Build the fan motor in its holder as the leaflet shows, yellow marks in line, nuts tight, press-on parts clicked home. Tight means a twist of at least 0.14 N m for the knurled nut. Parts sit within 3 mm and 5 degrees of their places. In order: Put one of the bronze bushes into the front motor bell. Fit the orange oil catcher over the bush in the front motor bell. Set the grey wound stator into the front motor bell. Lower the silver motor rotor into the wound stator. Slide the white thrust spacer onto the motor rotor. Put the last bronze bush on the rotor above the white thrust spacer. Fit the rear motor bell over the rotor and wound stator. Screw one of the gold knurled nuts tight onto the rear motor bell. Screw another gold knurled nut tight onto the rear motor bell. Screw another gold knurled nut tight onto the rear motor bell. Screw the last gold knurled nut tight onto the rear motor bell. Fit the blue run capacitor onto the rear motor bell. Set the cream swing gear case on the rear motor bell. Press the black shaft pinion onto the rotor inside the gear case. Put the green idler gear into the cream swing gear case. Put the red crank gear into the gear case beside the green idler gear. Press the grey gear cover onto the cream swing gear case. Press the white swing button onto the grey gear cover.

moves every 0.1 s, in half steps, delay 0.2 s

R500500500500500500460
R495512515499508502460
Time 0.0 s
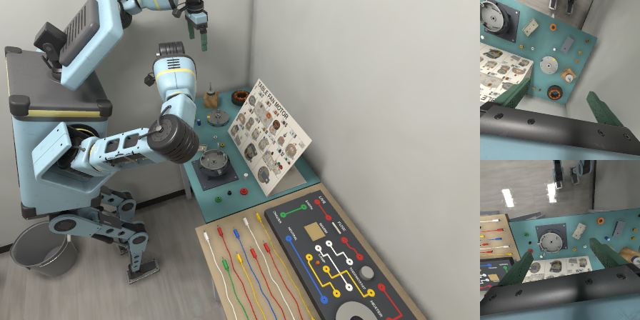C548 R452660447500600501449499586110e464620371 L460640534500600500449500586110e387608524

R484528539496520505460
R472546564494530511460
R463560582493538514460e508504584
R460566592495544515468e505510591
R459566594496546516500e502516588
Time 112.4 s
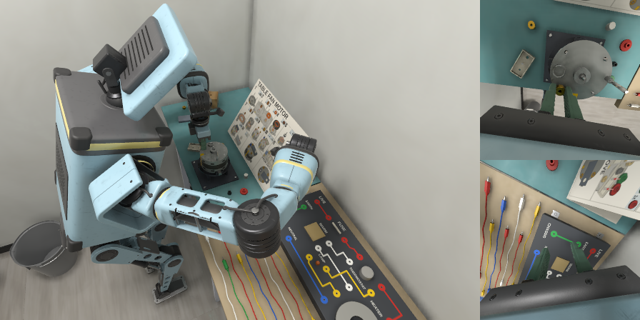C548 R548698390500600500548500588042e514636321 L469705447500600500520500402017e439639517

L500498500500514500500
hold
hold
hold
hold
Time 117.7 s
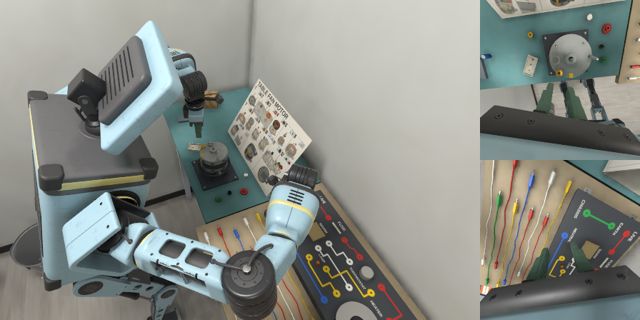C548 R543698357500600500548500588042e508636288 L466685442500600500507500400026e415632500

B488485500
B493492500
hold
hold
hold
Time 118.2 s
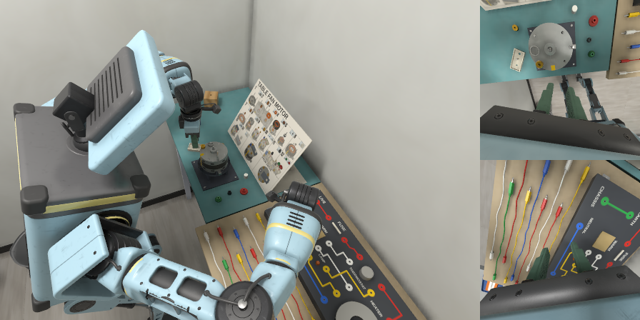C548 R542698347500600500548500588042e507636279 L464685432500600500507500400026e414632490

hold
hold
E505499
E526496
E558492
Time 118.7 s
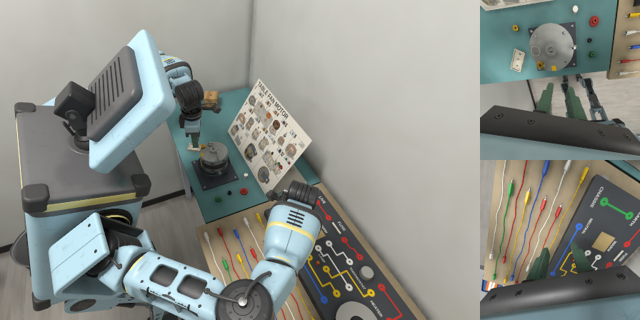C548 R542698348500600500548500588042e507636279 L465686433500600500507500400026e414632490

E590488
E609486
E609486
E589488
E556492
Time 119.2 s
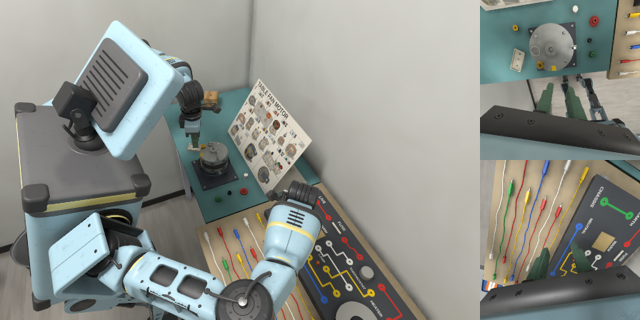C548 R542698348500600500548500588042e507636279 L465686433500600500507500400026e414632490

hold
hold
hold
hold
hold
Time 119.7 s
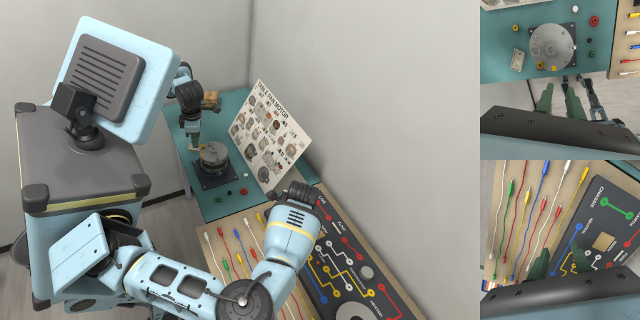C548 R542698348500600500548500588042e507636279 L465686433500600500507500400026e414632490

hold
L495506529500480500506
L489514563500456500500
L482522589500438500500
L480526604500426500500e424518541
L480528611500422500500e421516536
L479528610500420500500e422518530
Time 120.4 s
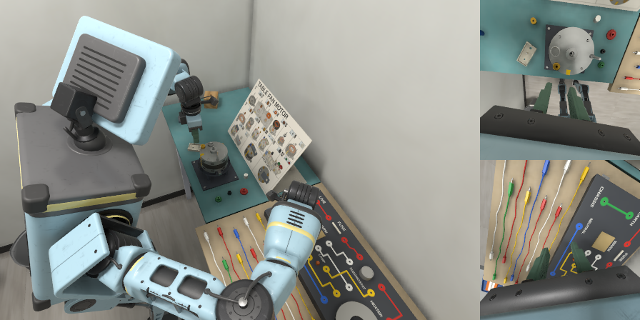C548 R542698348500600500548500588042e507636279 L462689448500600500541500409032e401636498

L479532610500420500500e432524524
L480536611500420500500e436524519
L482538610500422500500
L483536609500422500500
L481542606501422502500
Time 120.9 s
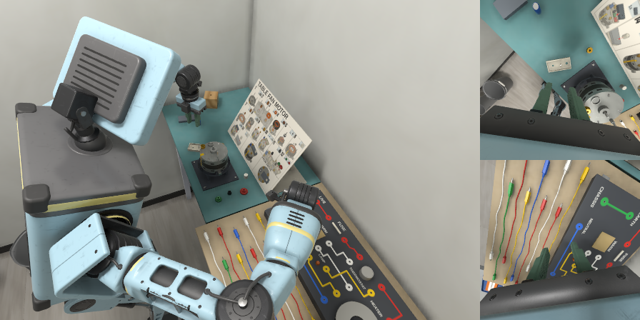C548 R542698348500600500548500588042e507636279 L456698479500600499593500464032e382642504

L482540608503420501500
L484540606502422499500e473514503
L484542606500422500500e487508502
L484540606500422500500
L484542606500420500500
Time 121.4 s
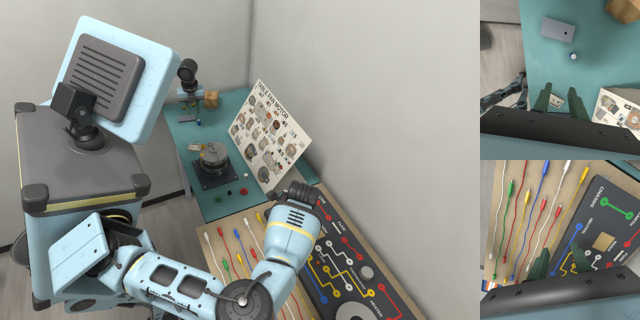C548 R542698348500600500548500588042e507636279 L451710508500600500593500538032e374648506

L482544608500420500500
L484542606500422500500
L486542605502422499500
L486540598502426499500e542520499
L487534583500438500500e547516495
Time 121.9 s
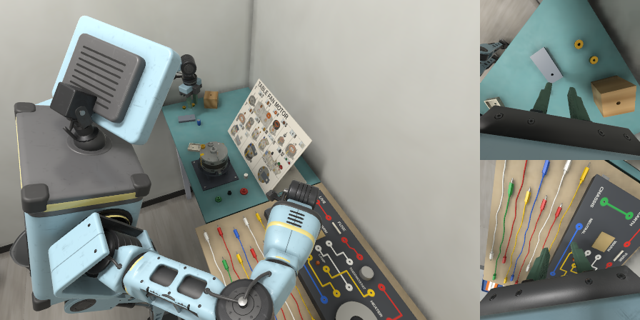C548 R542698348500600500548500588042e507636279 L446721538500600499541501591032e378654506

L492524560500456500500
L497514531502476499500
hold
hold
hold
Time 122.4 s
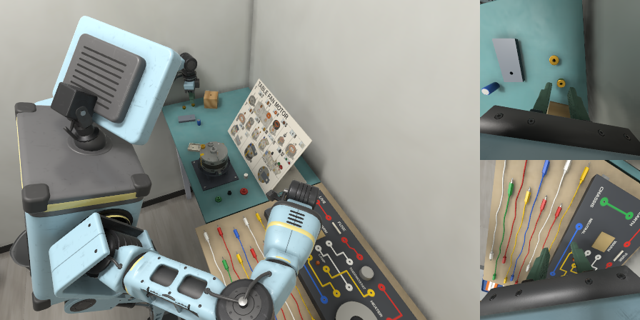C548 R542698348500600500548500588042e507636279 L443728555500600500498500600032e386657505

hold
hold
L501500502
hold
L503500501
hold
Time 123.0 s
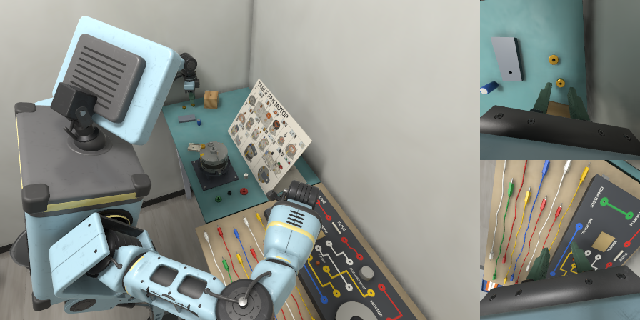C548 R542698348500600500548500588042e507636279 L443728555500600500499500600032e386657505

hold
hold
L497522499
L494542499
L496538501
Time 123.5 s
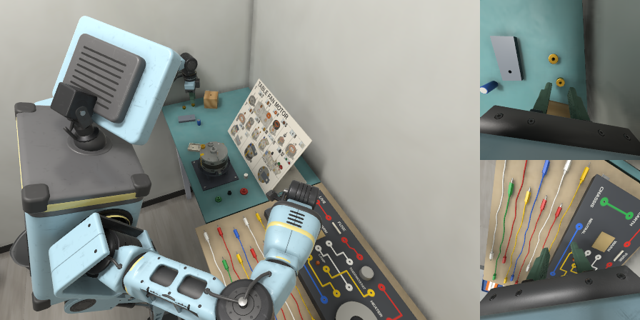C548 R542698348500600500548500588042e507636279 L443730555500600500499500600032e387658505

L498520501500500500468
L500508500
hold
hold
hold
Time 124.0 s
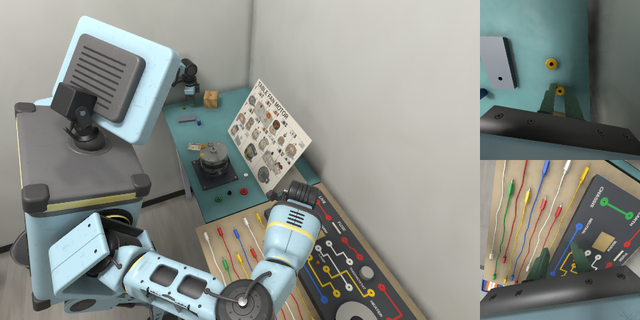C548 R542698348500600500548500588042e507636279 L442735555500600500499500600018e387661504

hold
L504476492500492500500
L510448482500482500500
L519436456500470500500
L529440431498458501500e478460503
L536442414498450501500e487458502
L541446403498446501500
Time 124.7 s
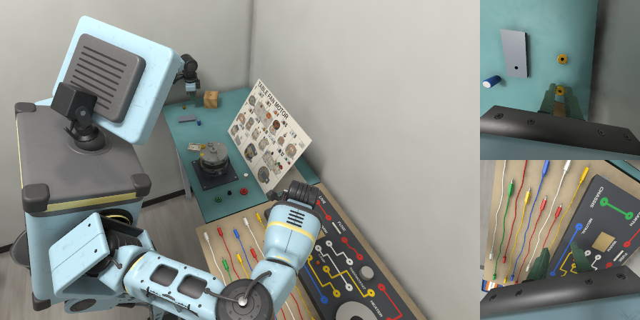C548 R542698348500600500548500588042e507636279 L445725548500600500482500598018e382654505

L541450399498444501500
L545448398498444501500
L544450396498444501500
L544450396498444501500e528468491
L543450398499444498500e531462489
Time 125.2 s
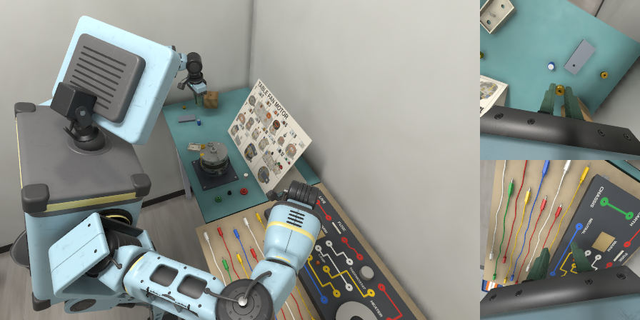C548 R542698348500600500548500588042e507636279 L457710521499600500435499576018e383646505

L542452396499442498500
L540456394498442501500
L540458394498444501500
L541460391500444500500e554466476
L543466390500442500500e558466469
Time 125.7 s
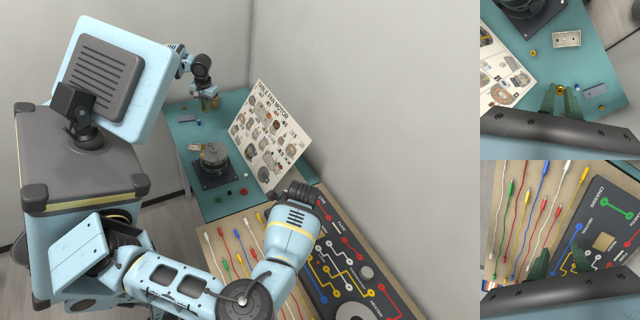C548 R542698348500600500548500588042e507636279 L469697492499600500405499533018e394637501

L543472388498442501500e564466463
L542478389497444499500e568470458
L542480389499444498500e566468452
L542484389500448500500
L538494401500464500500
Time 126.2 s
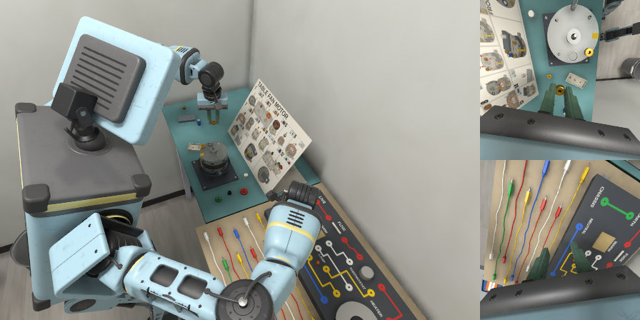C548 R542698348500600500548500588042e507636279 L481689462500600500402500480018e412628490

L533504416499482498500
L522522442
L512538468
L504552488
L501556497e510520501
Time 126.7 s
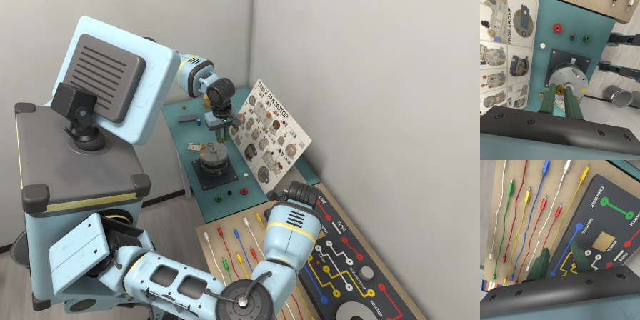C548 R542698348500600500548500588042e507636279 L489690439500600500409500458018e425628479

L500536500
L500512500500500500500
hold
hold
hold
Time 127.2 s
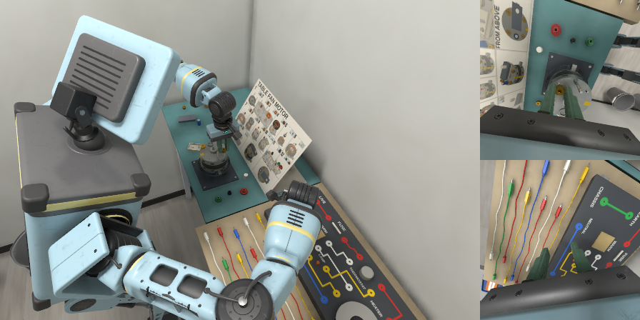C548 R542698348500600500548500588042e507636279 L490700438500600500409500458018e426631480

hold
L503506501
L504514502
L501516502
L501512502
L501510502
L500510500
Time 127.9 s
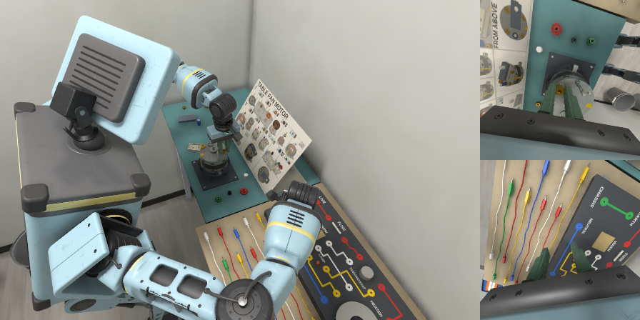C548 R542698348500600500548500588042e507636279 L490702439500600500409500458018e427632480

hold
L500504500
hold
hold
L500502500500550500500
L500500500500598500500e499512506
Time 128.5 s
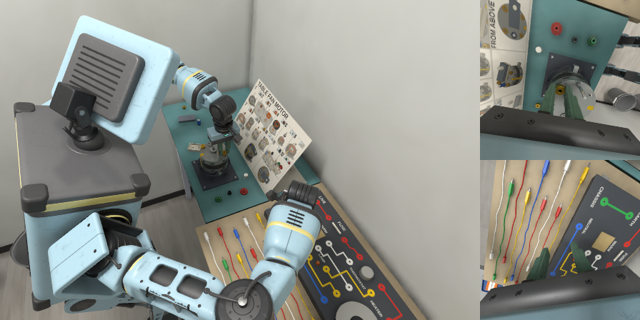C548 R542698348500600500548500588042e507636279 L490704439500600500409500458017e427633480

L498498501499616498500
L498498501499618498500
L498498501500618500500e499514506
L498498501502618499500
L498498501502618499500e499508503
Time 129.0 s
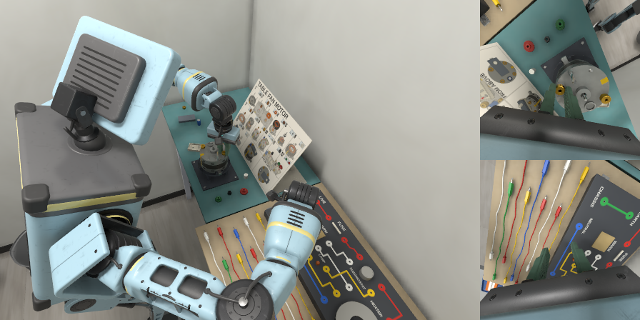C548 R542698348500600500548500588042e507636279 L490704439500600500417500556017e427637481

L498498501500618500500
L497498502500618500500
L497498502500618500500e499508503
L497498502500616500500
L498498504500616500500
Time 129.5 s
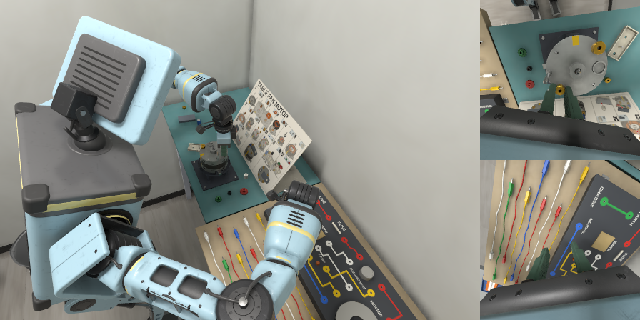C548 R542698348500600500548500588042e507636279 L490704439500600500515500599017e427641482

L499498503502616499500e499510503
L499498503502612499500
L499498503502612499500e502502499
L499498503502612499500
L499498503502612499500
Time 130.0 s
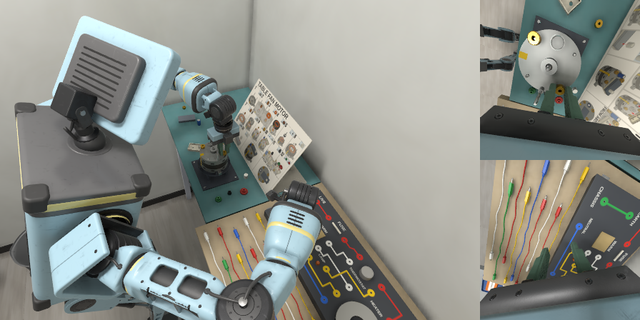C548 R542698348500600500548500588042e507636279 L490704439500600500595500533017e427644483

L501498502502612499500e499508503
L501498502502614499500
L501498502501616497500e502502499
L501498502499616498500
L501500502499618498500
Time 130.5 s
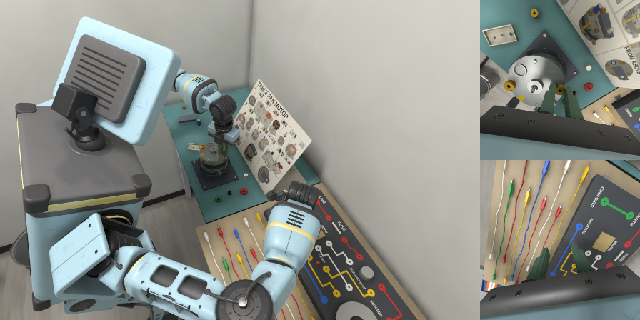C548 R542698348500600500548500588042e507636279 L490704439499600500573500432017e427646483

L501500502501616497500e502502499
L503500501501616497500
L503500501501582497500
L503500501500534500500
L503498501500508500500
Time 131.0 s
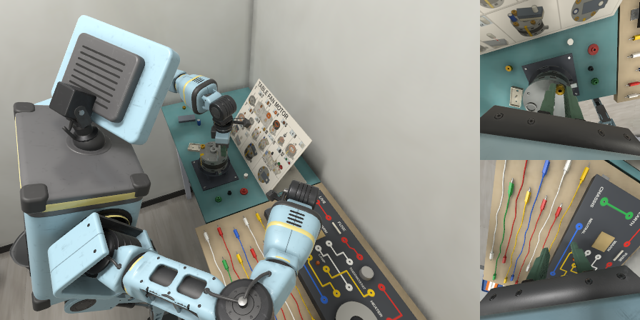C548 R542698348500600500548500588042e507636279 L490704439500600500482500402017e427648483

hold
L503500501499498498510
L503500501499498498508
L500500500500498500500
L497498499500466500500
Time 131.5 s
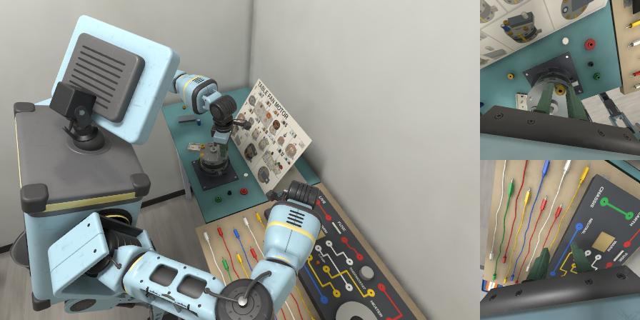C548 R542698348500600500548500588042e507636279 L490704439500600499478499402025e427648483

L497498499500420500500e500490500
L500500500500394500500
L499500498500386500500
L500500500499384503500e501490497
L500500500499384503500
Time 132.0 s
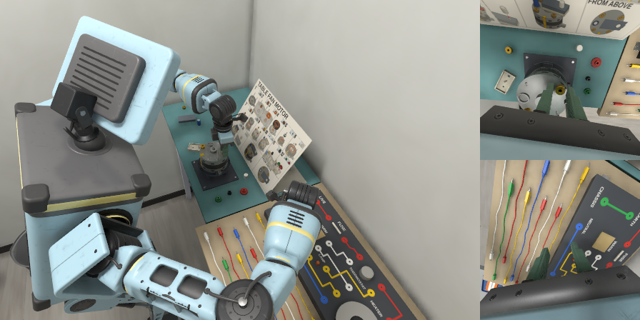C548 R542698348500600500548500588042e507636279 L490704439500600500549500413025e427647483

L500500500500384500500
L500502500500384500500e498494501
L500500500500384500500
L499498498498384501500e501488497
L500498500498382501500
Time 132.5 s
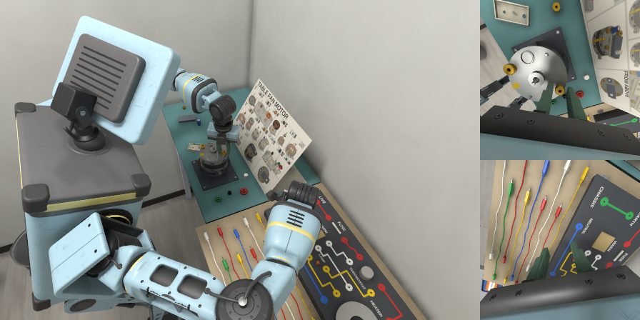C548 R542698348500600500548500588042e507637279 L490704439500600500600500504025e427645483

L500500500500382500500e501488497
L500502500499384503500
L500498500498382501500e501488497
L500500500500382500500
L500500500500384500500e499488498
